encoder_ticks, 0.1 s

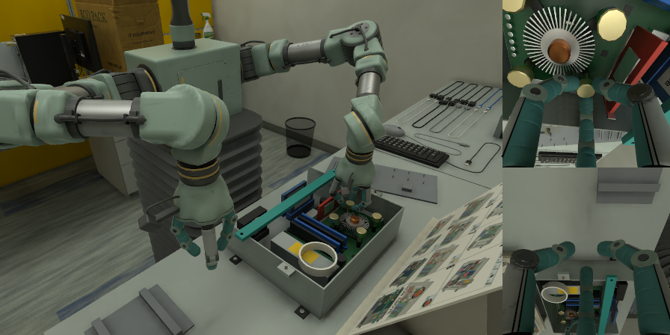R joints 115 51 -109 101 -109 106 42, 490 -303 187, 0 0 -100, -87 49 0, 32, tips 0 -24 147, 21 12 147, -21 12 147. L joints 107 18 -125 90 -96 85 -97, 511 134 65, -8 14 -99, -69 -72 -4, 18, tips 0 17 146, 16 -8 146, -14 -8 147. Torso joints 314. Base. Camera 833 -526 587, -62 59 -51, 70 72 -2
3353,2630,804,3192,811,3252,2528,32,0,-24,147,21,12,147,-21,12,147,3267,2258,628,3072,959,3011,950,18,0,17,146,16,-8,146,-14,-8,147,314,0,0,2048

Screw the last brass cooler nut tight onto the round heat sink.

3353,2630,804,3190,811,3252,2528,32,0,-24,147,21,12,147,-21,12,147,3270,2250,616,3064,968,3006,550,3,0,1,139,-3,6,134,9,0,132,314,0,0,2048
